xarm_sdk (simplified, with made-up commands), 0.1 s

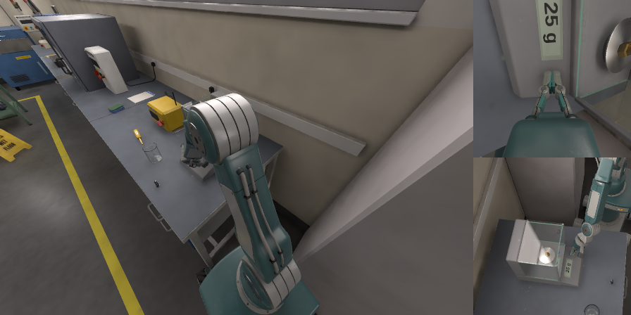R 538 -52 78, 44 -33 -84, 19 -88 44, 0. Camera 8 110 664, 57 -39 -72, -56 -83 0
arm.set_servo_cartesian([537.5, -51.8, 77.9, 152.2, -18.6, 22.0])
arm.set_gripper_position(0)

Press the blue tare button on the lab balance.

arm.set_servo_cartesian([537.3, -52.9, 75.4, 152.2, -18.6, 22.0])
